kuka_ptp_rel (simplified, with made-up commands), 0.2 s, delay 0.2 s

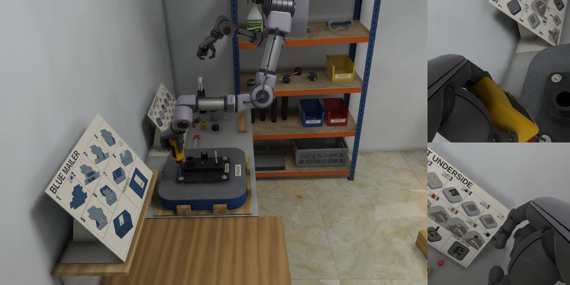R joints -14 25 134 16 -80 17, 389 -331 417, 0 0 -100, 100 1 0, 11, tips 15 28 108, 22 64 110, 5 43 74, -11 40 66, -27 38 59. L joints 10 25 84 54 -70 -53, 493 365 266, 0 0 -100, -69 72 -1, 35, tips 17 -23 124, 23 -73 126, 5 -73 125, -12 -66 122, -32 -67 109. Torso joints 727. Base. Camera 201 1747 1143, 8 -85 -52, -100 -5 -7

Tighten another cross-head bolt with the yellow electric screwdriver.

R: GRIP(11.4)
L: PTP_REL {A1 -0.37, A2 -0.04, A3 0.45, A4 -0.41, A5 0.41, A6 0.90}
L: GRIP(20.5)
